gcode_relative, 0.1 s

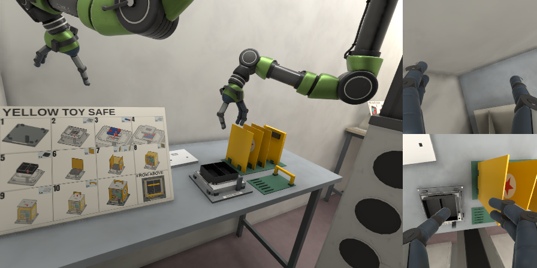R 376 -25 205, -3 -14 -99, -12 -98 14, 62, tips 0 -40 146, 12 38 147, -12 40 147. L 702 480 339, 59 -2 -80, -50 -80 -35, 126, tips 0 75 145, 12 -74 147, -12 -74 147. Base. Camera -138 570 410, 72 -62 -32, -62 -78 11

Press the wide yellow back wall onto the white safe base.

T1 G91 G1 X2.4 Y-14.7 Z-3.3 A-0.3 B-0.2 C-0.7 S41.4
T1 M100 (thumb) 0.0 3.8 0.0
T1 M100 (index) 0.0 -3.5 0.0
T1 M100 (middle) 0.0 -3.3 0.0
